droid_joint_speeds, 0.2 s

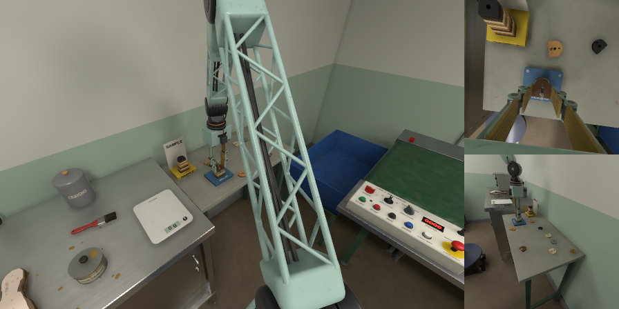R joints 27 44 105 0 31 -27, 708 -345 84, 0 0 -100, -1 -100 0, 52. Torso joints 155. Camera 45 152 779, 59 -53 -60, -67 -74 0

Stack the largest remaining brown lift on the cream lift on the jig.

[0.00, 0.08, 0.01, 0.00, -0.09, 0.00, 0.75, 0.000]
